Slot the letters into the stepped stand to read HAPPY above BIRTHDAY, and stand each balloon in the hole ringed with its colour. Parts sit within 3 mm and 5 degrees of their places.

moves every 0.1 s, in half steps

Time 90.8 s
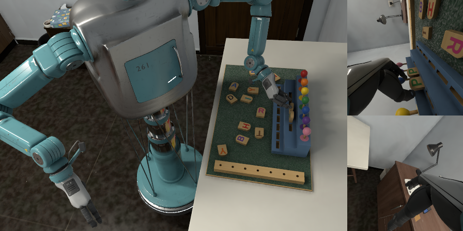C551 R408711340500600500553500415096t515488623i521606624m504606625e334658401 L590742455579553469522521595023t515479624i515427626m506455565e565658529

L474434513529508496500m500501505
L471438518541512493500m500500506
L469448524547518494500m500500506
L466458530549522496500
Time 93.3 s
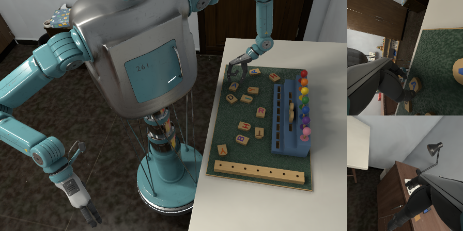C551 R408711340500600500553500415096t515488623i521606624m504606625e334658401 L543758510483584449595500468024t515480624i515426626m507456574e564647536

hold
hold
L500512500498498500500t499503500i500497500
L500526502
L500530502t500502500
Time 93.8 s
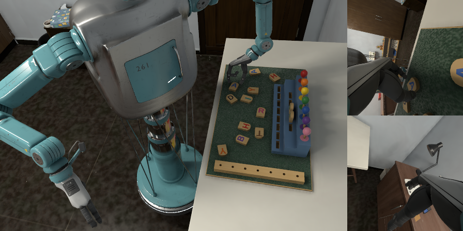C551 R408711340500600500553500415096t515488623i521606624m504606625e334658401 L543760510483584448595500469027t515482624i515424626m507456575e564649536

L500526500
hold
L500506498
hold
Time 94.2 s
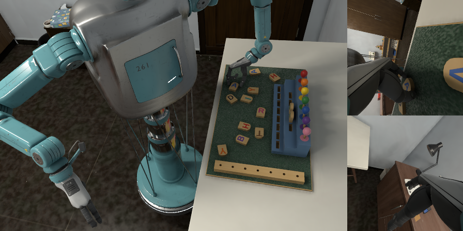C551 R408711340500600500553500415096t515488623i521606624m504606625e334658401 L543764510483584448595500469028t515482624i515423626m507456575e562653536

L500500500
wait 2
Lt500494500i500506500
L500502500
Li500507500
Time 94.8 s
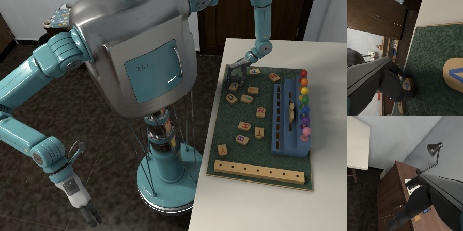C551 R408711340500600500553500415096t515488623i521606624m504606625e334658401 L543764510483584448595500469022t515478624i515427626m507456575e562653536

Lt500496500i500507500
Lt500499500i500503500
Lt500494499i501507498m500500499
Lt501489498i502511497m500500497
L502498500t501490498i502510498
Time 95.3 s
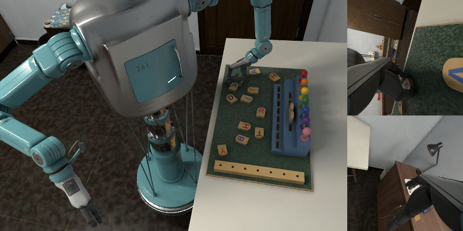C551 R408711340500600500553500415096t515488623i521606624m504606625e334658401 L543764510483584448595500469019t515477625i515430625m507456573e562653536

L500482500t501494499i501505499m500500497
L500462500497496504500m500500497
L502450500493486509500m500500497
L504448499486474518500i500507499m500500497
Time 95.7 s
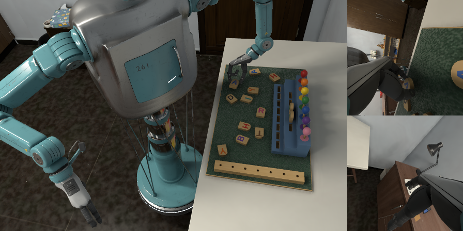C551 R408711340500600500553500415096t515488623i521606624m504606625e334658401 L543758510483582446596502473019t515477624i516430626m507456569e564648536

L509448495479462525500i500506499m500500497
L513448490472452533500t500493498i500507498m500500497
L518450486467446538500t500492498i501509498m500500497
L520454483467446540500t500490498i501510498m500500497
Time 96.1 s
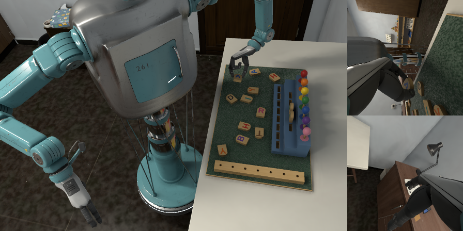C551 R408711340500600500553500415096t515488623i521606624m504606625e334658401 L546746508487567427598521502019t515477624i515430625m507456566e563648538

L523460481466448542500t501489498i502511498m500499498
L521466479466448546500t501488497i502512497m500499498
L521470479465450548500t501487497i502513497
L521472477465450548500
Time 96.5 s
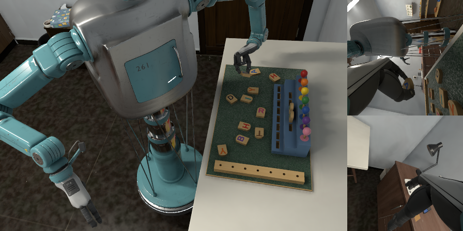C551 R408711340500600500553500415096t515488623i521606624m504606625e334658401 L551738503500545411581553527019t515477624i515431625m507455563e556660541

L521476475464452548500
L521478475464454548500
L524480473463456550500
L524482471463456550500e451548508
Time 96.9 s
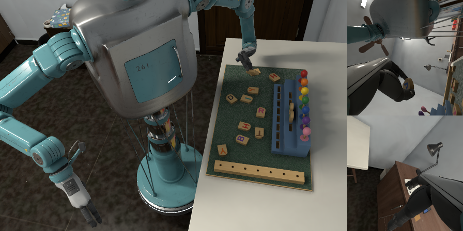C551 R408711340500600500553500415096t515488623i521606624m504606625e334658401 L557732498519524405547583530019t515477624i515431625m507455563e547672542

L524486471463456550500e446542513
L524486471463458552500e441536517
L524486469463458552500e437532518
L524488469463460552500t501489498i501510498e433528519
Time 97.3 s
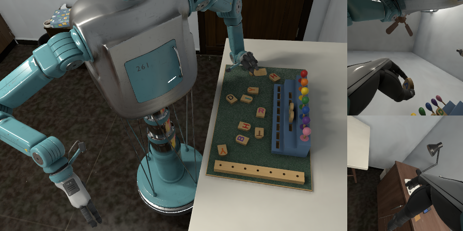C551 R408711340500600500553500415096t515488623i521606624m504606625e334658401 L563728492541510409506599514019t515477624i515431625m507455563e535680545

L524490469463460552500t501488497i501512497e438526514
L526490469461460551500
L526492467461462551500
L527494465461462551500
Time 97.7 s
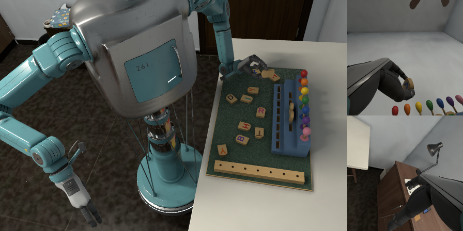C551 R408711340500600500553500415096t515488623i521606624m504606625e335657401 L569726486563505422471594482019t515477624i515431625m507455563e525685547

L529496465461462551500
L528496467461464551500
L528498467461464551500
L529500465461464551500e474526481
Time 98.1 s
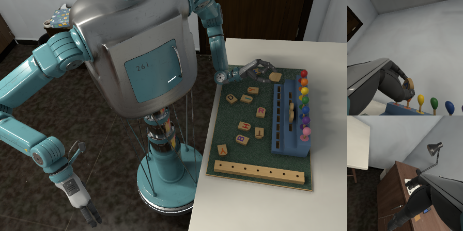C551 R408711340500600500553500415096t515488623i521606624m504606625e335657401 L576726480579511439450568447019t515477624i515431625m507455563e517689545

L531504466459464551500e477530473
L532506468459466553500e478532467
L532510470459466553500e477532459
L532512470459466553500e482534451
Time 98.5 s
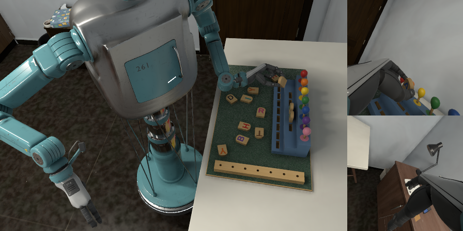C551 R408711340500600500553500415096t515488623i521606624m504606625e334658401 L583727474585526454448528419019t515477624i515431625m507455563e513696538

L534518470459466553500e489534444
L536524472459468553500
L534532474459468551500
L531540478464472548500
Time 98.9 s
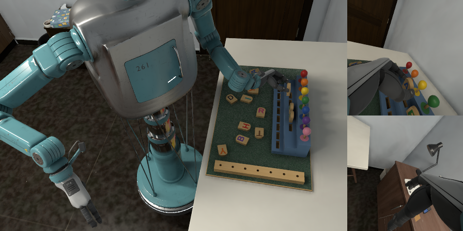C551 R408711340500600500553500415096t515488623i521606624m504606625e335658401 L590733468582544464467485407019t515477624i515431625m507455563e512703525

L526548483476482531500
L520548488488492515500
L511530495
L504510501500500502500
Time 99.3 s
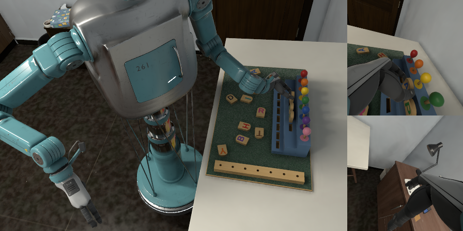C551 R408711340500600500553500415096t515488623i521606624m504606625e335658401 L594742466578552465478470407019t515477624i515431625m507455563e513705518

Lt500492499i501508498
L500500500t500495499i501505499
Lm500500501
hold
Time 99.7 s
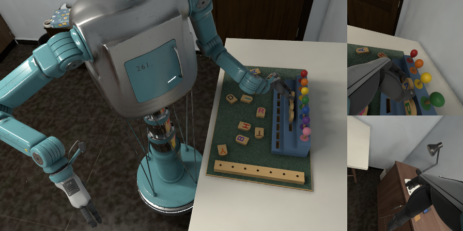C551 R408711340500600500553500415096t515488623i521606624m504606625e335658401 L595742466578552465478470407020t515477624i515430625m507455563e513705518

Lm500500502
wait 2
L500502500
L498506502502500500500
L498508502504500501500
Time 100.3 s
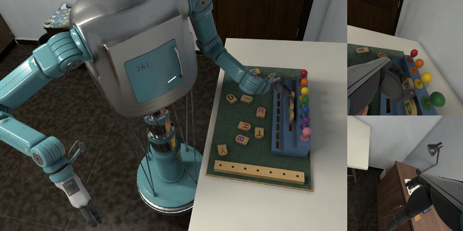C551 R408711340500600500553500415096t515488623i521606624m504606625e335658401 L594742466578552465478470407020t515477624i515430625m507455565e513705518

L498508500
L500506500
L500504502502500500500
L500506502506500499500
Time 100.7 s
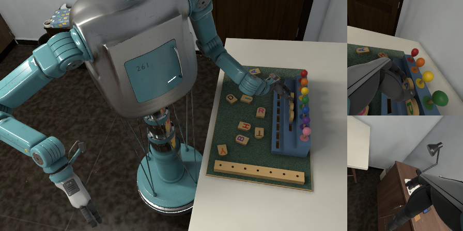C551 R408711340500600500553500415096t515488623i521606624m504606625e335658401 L594744466578553466478471407020t515477624i515430625m507455565e513705517

L501508496510500497500
L499510494512500498500
L499510494
L499508496
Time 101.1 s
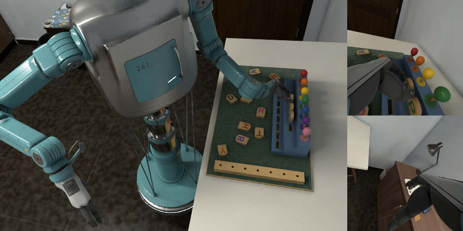C551 R408711340500600500553500415096t515488623i521606624m504606625e335658401 L594746465578554470478479405020t515477624i515430625m507455565e513706515

hold
L500502500
hold
hold
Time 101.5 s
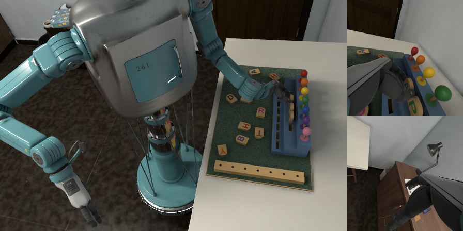C551 R408711340500600500553500415096t515488623i521606624m504606625e335658401 L594746465578554470478479405020t515477624i515430625m507455565e513706515

Lt501495499i501505499
L502500502t500498500i500502500
L501500504t500501500i500499500
L499496504t500501500i500499500e505498507
L491480505502500498500t500502500i500498500e502496512
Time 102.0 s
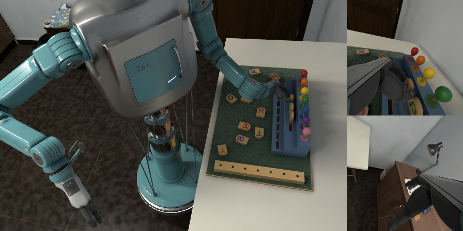C551 R408711340500600500553500415096t515488623i521606624m504606625e334658401 L594746466578554469478478405022t515479624i515429625m507455565e514706516

L483468508504504497500t500501500
L482470514516522486500i500498500m500501502
L487482521529542476500i500498500m500501505
L494492528538554469500m500501507
